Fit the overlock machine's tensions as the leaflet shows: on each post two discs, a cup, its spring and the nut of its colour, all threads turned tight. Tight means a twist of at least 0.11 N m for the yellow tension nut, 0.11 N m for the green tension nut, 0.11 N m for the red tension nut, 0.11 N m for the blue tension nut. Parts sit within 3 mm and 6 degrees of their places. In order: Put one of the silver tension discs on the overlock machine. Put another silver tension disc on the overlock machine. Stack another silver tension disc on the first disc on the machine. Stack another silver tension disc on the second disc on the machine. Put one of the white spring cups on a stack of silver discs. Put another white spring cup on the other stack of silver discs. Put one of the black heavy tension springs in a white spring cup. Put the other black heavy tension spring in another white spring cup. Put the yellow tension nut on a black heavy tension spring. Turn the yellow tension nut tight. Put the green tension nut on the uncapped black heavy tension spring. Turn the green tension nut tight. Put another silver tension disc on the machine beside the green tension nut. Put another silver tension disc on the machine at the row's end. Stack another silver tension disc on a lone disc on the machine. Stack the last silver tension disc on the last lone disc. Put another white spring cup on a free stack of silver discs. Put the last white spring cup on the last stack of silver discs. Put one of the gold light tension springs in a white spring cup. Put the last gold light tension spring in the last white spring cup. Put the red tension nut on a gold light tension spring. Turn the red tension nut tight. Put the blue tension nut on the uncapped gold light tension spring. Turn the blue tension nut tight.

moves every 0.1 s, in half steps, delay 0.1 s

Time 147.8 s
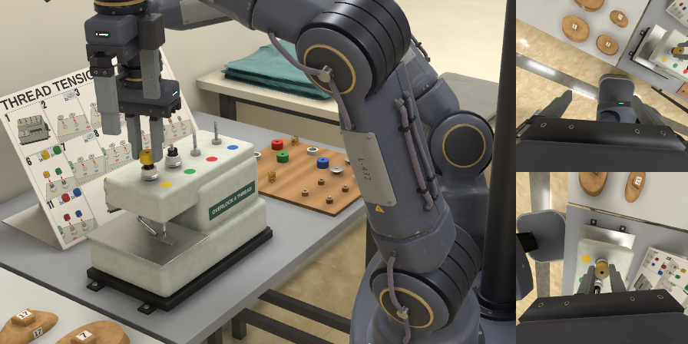C526 R450643568499600500421500561025e525576590 L458596496500600500528500596110e522563459

R504500501498614499500
R503500499500612500500
R503500499500614500500
R503500499498614499500
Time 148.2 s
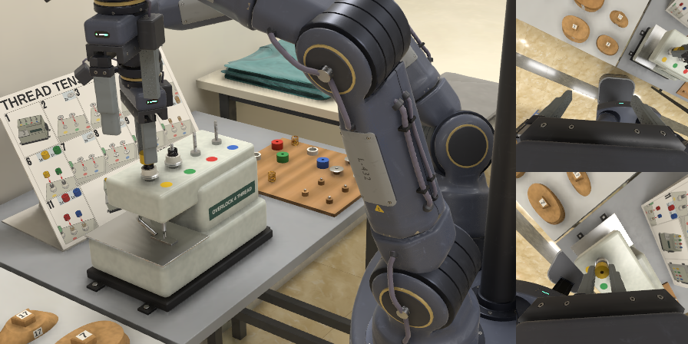C526 R450643568500600500492500600024e526574585 L458596496500600500528500596110e522563460

R503500499498614499500
R502500501498614499500
R502500501500612500500
R502500501500616500500
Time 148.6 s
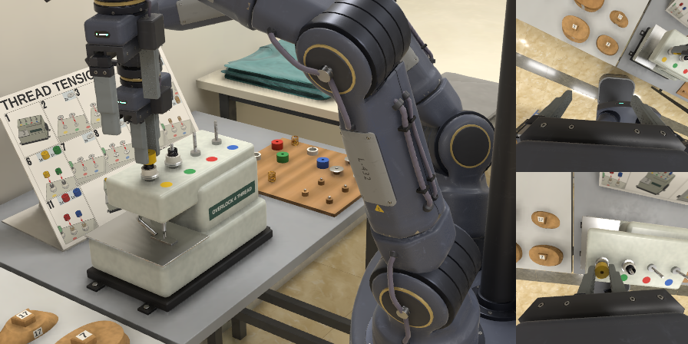C526 R450643568500600500560500580024e527573580 L458596496500600500528500596110e522563460

R502500501500612500500e502498484
R503500499500614500500
R503500499500616500500
R503500499499614502500
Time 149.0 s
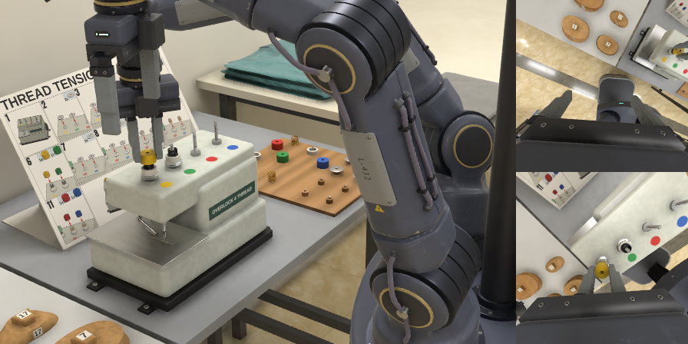C526 R450643568500600500599500510024e527573576 L458596496500600500528500596110e522563460

R503500499499592502500
R502500501500566500500
R502500501500552500500
R502500501500546500500
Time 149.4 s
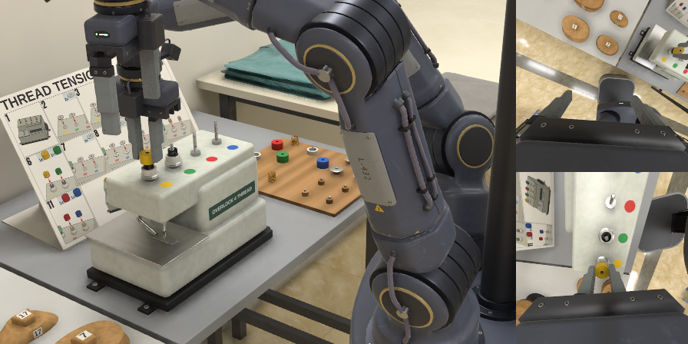C526 R450643568500600500586500448024e527572572 L458596496500600500528500596110e522563460

R503500499500548500500
R503500499500548500500
R503500499500538500500
R503500499499526502500
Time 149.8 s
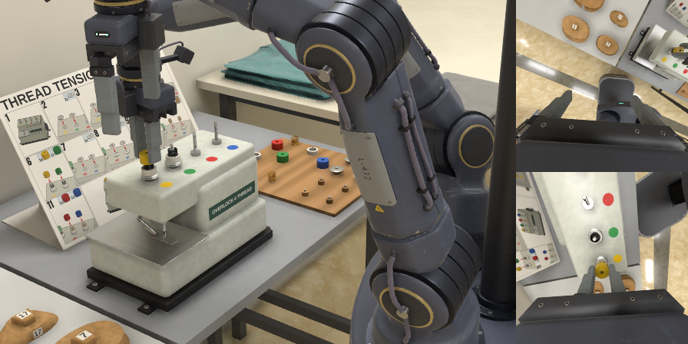C526 R450643568500600500565500424024e527572570 L458596496500600500528500596110e522563460

R504500500499518502500
R504500500500516500500
R504500500500516500500
R503500499500516500500
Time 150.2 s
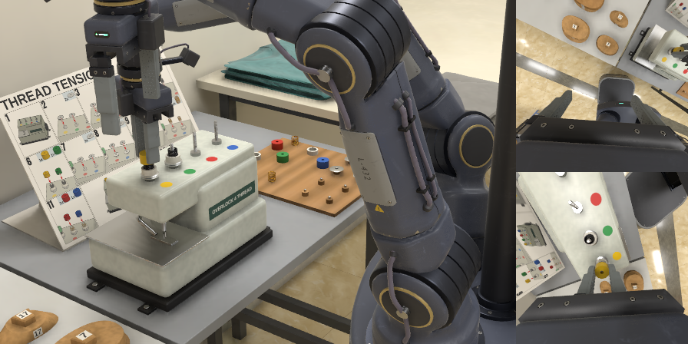C526 R450643568500600500556500417024e528572569 L458596496500600500528500596110e522563459

R502498501500496500500
hold
R502498501500494500500
hold
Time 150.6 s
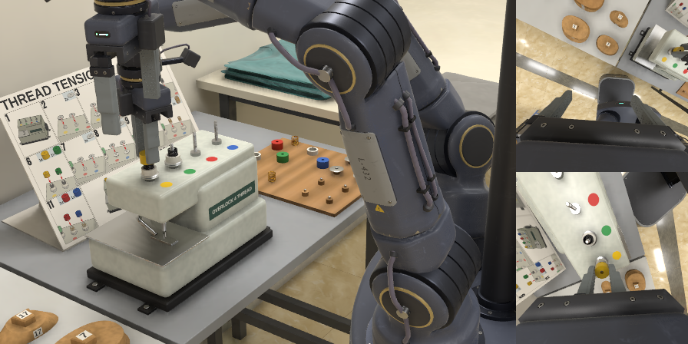C526 R450643568500600500557500418024e528572569 L458596496500600500528500596110e522563459

hold
R502498501500498500513
hold
hold
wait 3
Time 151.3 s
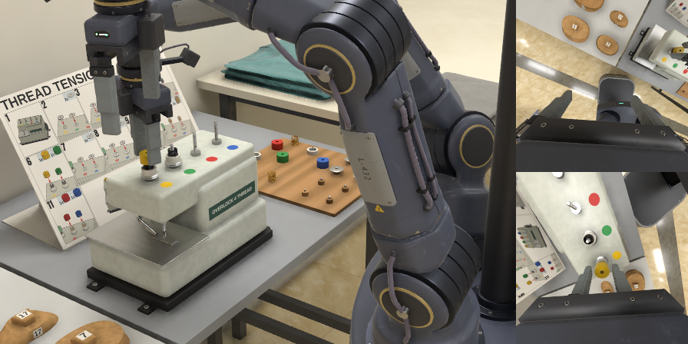C526 R450643568500600500557500418037e527572569 L458596496500600500528500596110e522563459

hold
R502490501
R503478503
R507466515
R513462533500498500500
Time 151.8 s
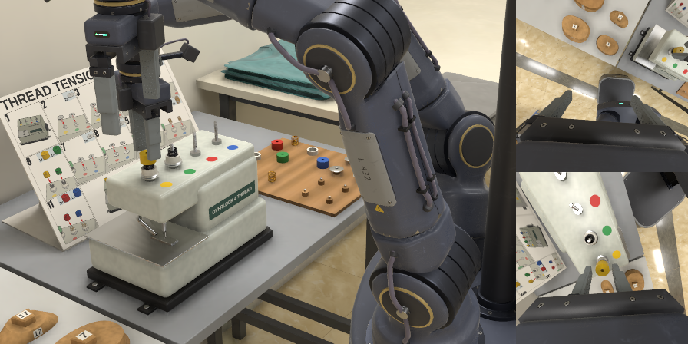C526 R450640569500600500557500418037e528572570 L458596496500600500528500596110e522563459

R519474563500490500500
R524488584500480500500
R527498595500470500500
R527500593500464500500
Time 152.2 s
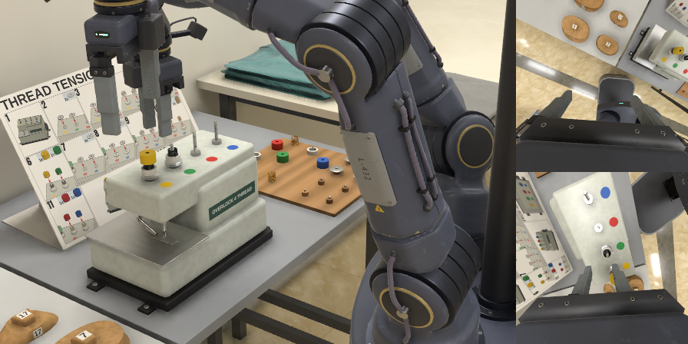C526 R455636587500600500570500429037e532569578 L458596496500600500528500596110e522563459

R528502596500460500500
R530502592500460500500
R532506593502460501500
R534510594502460501500
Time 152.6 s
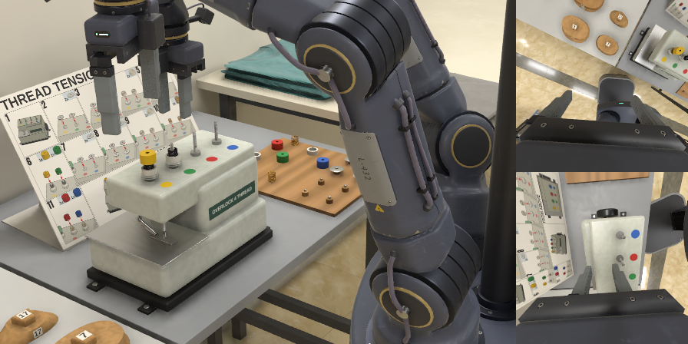C526 R461638606500600500588500452037e537568588 L458596496500600500528500596110e522563459

R537514590500462500500
R538518587500462500500
R541524586500460500500
R542530582500460500500
